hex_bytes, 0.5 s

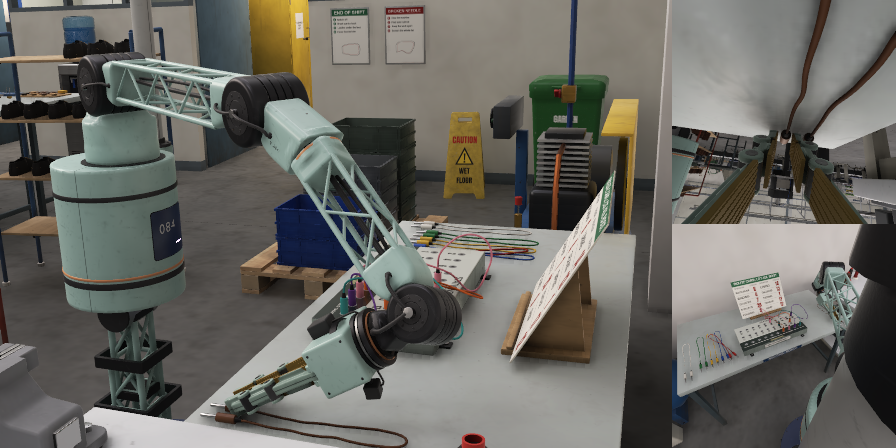R -166 607 1183, -82 50 28, -32 0 -95, 21. Base. Camera 633, -1 26 96, 100 4 0

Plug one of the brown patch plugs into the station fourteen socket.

80E806809800800800F04800800800
